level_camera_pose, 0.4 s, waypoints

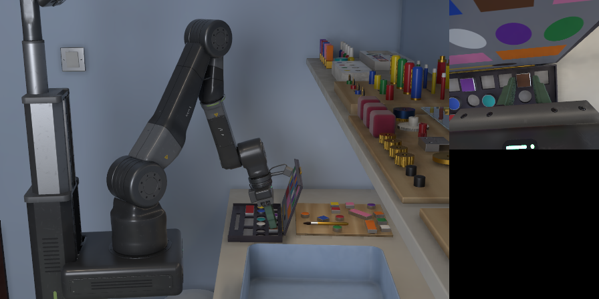R 133 691 1781, 26 97 -3, -7 -1 -100, 31. Base. Camera 731, 0 25 97, 100 2 0
R533673695526597497493499400031 B500500500

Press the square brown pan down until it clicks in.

R534673695507600499493500400020
